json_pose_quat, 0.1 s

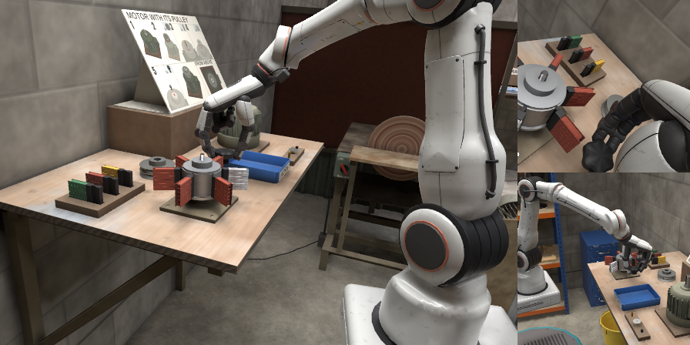R 489 -345 887, 0 2 -100, 99 15 0, 37, tips 22 35 176, 33 96 178, 8 92 177, -15 61 79, -31 59 72. Base. Camera 298 549 1185, 10 -93 -35, -99 -14 8
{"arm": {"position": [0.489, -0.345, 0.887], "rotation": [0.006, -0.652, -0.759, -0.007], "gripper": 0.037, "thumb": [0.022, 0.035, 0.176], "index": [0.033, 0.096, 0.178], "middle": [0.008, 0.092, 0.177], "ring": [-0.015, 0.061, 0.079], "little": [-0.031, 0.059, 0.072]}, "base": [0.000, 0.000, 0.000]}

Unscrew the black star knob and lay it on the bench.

{"arm": {"position": [0.489, -0.346, 0.843], "rotation": [-0.001, -0.652, -0.758, -0.002], "gripper": 0.023, "thumb": [0.025, 0.066, 0.167], "index": [0.031, 0.078, 0.173], "middle": [0.008, 0.080, 0.173], "ring": [-0.015, 0.062, 0.079], "little": [-0.030, 0.059, 0.072]}, "base": [0.000, 0.000, -0.001]}
